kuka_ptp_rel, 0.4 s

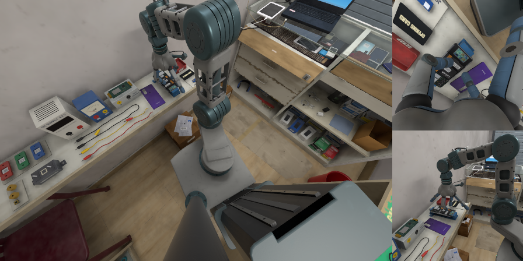R joints 16 -30 1 114 0 65 -91, 527 32 927, 0 0 -100, -26 97 0, 33, tips 0 -26 157, 124 0 138, 0 26 158, -124 0 138. Torso joints 504. Base. Camera -8 137 1452, 36 -18 -92, -45 -89 0

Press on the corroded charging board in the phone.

PTP_REL {A1 0.55, A2 -1.17, A3 -2.87, A4 4.43, A5 0.01, A6 -1.56, A7 0.60}
GRIP(9.6)
SET_thumb({thumb_x 0.0, thumb_y 5.1, thumb_z -1.9})
SET_index({index_x -2.4, index_y 0.0, index_z 2.6})
SET_middle({middle_x 0.0, middle_y -6.9, middle_z -3.0})
SET_ring({ring_x 1.9, ring_y 0.0, ring_z 2.4})
